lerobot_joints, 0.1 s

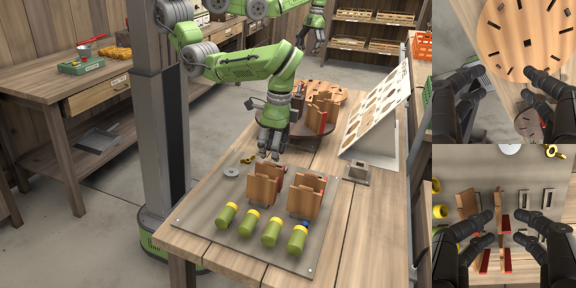R joints 22 3 37 70 127 140 16, 495 -358 942, 0 1 -100, 3 100 1, 26, tips 18 -21 146, 18 21 147, -18 21 146, -18 -21 146. L joints 40 -13 80 42 116 157 -127, 401 442 1027, -5 -13 -99, 94 -34 0, 50, tips 18 33 147, 18 -33 147, -18 -33 147, -18 33 147. Torso joints 818. Base. Camera 680 -1100 1414, -37 77 -52, 90 44 1
{"right_j1.pos": 21.5, "right_j2.pos": 2.8, "right_j3.pos": 36.6, "right_j4.pos": 69.6, "right_j5.pos": 126.6, "right_j6.pos": 140.0, "right_j7.pos": 16.3, "right_grip.pos": 21, "right_thumb_x.pos": 18.3, "right_thumb_y.pos": -21.3, "right_thumb_z.pos": 146.2, "right_index_x.pos": 18.4, "right_index_y.pos": 21.2, "right_index_z.pos": 146.6, "right_middle_x.pos": -18.4, "right_middle_y.pos": 20.5, "right_middle_z.pos": 146.3, "right_ring_x.pos": -18.4, "right_ring_y.pos": -21.1, "right_ring_z.pos": 146.2, "left_j1.pos": 39.9, "left_j2.pos": -12.7, "left_j3.pos": 79.9, "left_j4.pos": 42.2, "left_j5.pos": 116.0, "left_j6.pos": 157.5, "left_j7.pos": -126.7, "left_grip.pos": 39, "left_thumb_x.pos": 18.4, "left_thumb_y.pos": 33.0, "left_thumb_z.pos": 146.8, "left_index_x.pos": 18.4, "left_index_y.pos": -32.5, "left_index_z.pos": 146.7, "left_middle_x.pos": -18.4, "left_middle_y.pos": -33.4, "left_middle_z.pos": 146.8, "left_ring_x.pos": -18.4, "left_ring_y.pos": 33.2, "left_ring_z.pos": 147.0, "t1.pos": 818.4, "forward.pos": 0.0, "left.pos": 0.0, "turn_left.pos": 0.0}

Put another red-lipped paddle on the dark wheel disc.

{"right_j1.pos": 22.9, "right_j2.pos": 3.4, "right_j3.pos": 36.1, "right_j4.pos": 68.9, "right_j5.pos": 127.4, "right_j6.pos": 138.6, "right_j7.pos": 14.2, "right_grip.pos": 21, "right_thumb_x.pos": 18.3, "right_thumb_y.pos": -21.3, "right_thumb_z.pos": 146.2, "right_index_x.pos": 18.4, "right_index_y.pos": 21.0, "right_index_z.pos": 146.5, "right_middle_x.pos": -18.4, "right_middle_y.pos": 20.5, "right_middle_z.pos": 146.3, "right_ring_x.pos": -18.4, "right_ring_y.pos": -21.0, "right_ring_z.pos": 146.2, "left_j1.pos": 39.9, "left_j2.pos": -12.7, "left_j3.pos": 80.0, "left_j4.pos": 42.2, "left_j5.pos": 116.0, "left_j6.pos": 157.5, "left_j7.pos": -126.7, "left_grip.pos": 40, "left_thumb_x.pos": 18.4, "left_thumb_y.pos": 33.1, "left_thumb_z.pos": 146.7, "left_index_x.pos": 18.4, "left_index_y.pos": -32.5, "left_index_z.pos": 146.7, "left_middle_x.pos": -18.4, "left_middle_y.pos": -33.5, "left_middle_z.pos": 146.6, "left_ring_x.pos": -18.4, "left_ring_y.pos": 32.7, "left_ring_z.pos": 146.7, "t1.pos": 818.4, "forward.pos": 0.0, "left.pos": 0.0, "turn_left.pos": 0.0}
